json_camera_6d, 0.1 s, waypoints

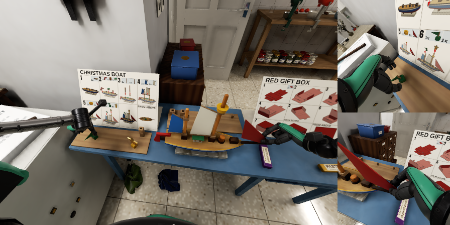R 390 109 585, -51 47 72, 12 -79 60, 0, tips 15 38 124, 24 50 126, 6 51 125, -10 42 56, -22 42 51. L -381 86 685, 1 60 80, 86 41 -31, 53, tips 15 -13 125, 23 -80 126, 6 -81 126, -10 -40 66, -21 -39 59. Base. Head 12 45. Camera 633, -1 -68 -73
{"right": {"position": [0.390, 0.109, 0.585], "rotation": [-0.851, -0.390, -0.351, 0.117, -0.793, 0.598], "gripper": 0.000, "thumb": [0.015, 0.038, 0.124], "index": [0.024, 0.050, 0.126], "middle": [0.006, 0.051, 0.125], "ring": [-0.010, 0.042, 0.056], "little": [-0.022, 0.042, 0.051]}, "left": {"position": [-0.381, 0.086, 0.685], "rotation": [0.517, -0.685, 0.512, 0.856, 0.411, -0.315], "gripper": 0.053, "thumb": [0.015, -0.013, 0.125], "index": [0.023, -0.080, 0.126], "middle": [0.006, -0.081, 0.126], "ring": [-0.010, -0.040, 0.066], "little": [-0.021, -0.039, 0.059]}, "base": [0.000, 0.000, 0.000], "head": [0.213, 0.787]}

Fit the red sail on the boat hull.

{"right": {"position": [0.386, 0.108, 0.588], "rotation": [-0.835, -0.445, -0.322, 0.165, -0.763, 0.626], "gripper": 0.000, "thumb": [0.017, 0.057, 0.117], "index": [0.021, 0.040, 0.122], "middle": [0.005, 0.044, 0.120], "ring": [-0.011, 0.042, 0.056], "little": [-0.021, 0.042, 0.051]}, "left": {"position": [-0.381, 0.087, 0.685], "rotation": [0.518, -0.685, 0.513, 0.856, 0.411, -0.315], "gripper": 0.053, "thumb": [0.015, -0.012, 0.125], "index": [0.023, -0.081, 0.126], "middle": [0.006, -0.081, 0.126], "ring": [-0.010, -0.041, 0.065], "little": [-0.021, -0.040, 0.059]}, "base": [0.000, 0.000, -0.001], "head": [0.213, 0.787]}
